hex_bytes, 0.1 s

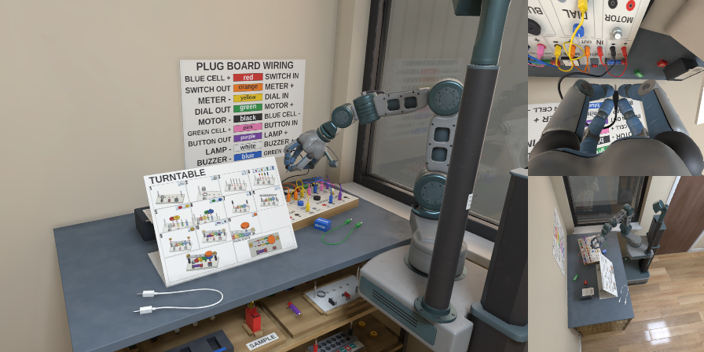R 106 398 1278, -58 73 36, -81 -57 -14, 16, tips 0 -18 157, 18 0 157, 0 17 157, -18 0 157. Base. Camera 610, 1 33 94, 100 -2 0

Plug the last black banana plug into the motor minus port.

8F675683980984873FFD7800800800800800800800800800800800800800800800
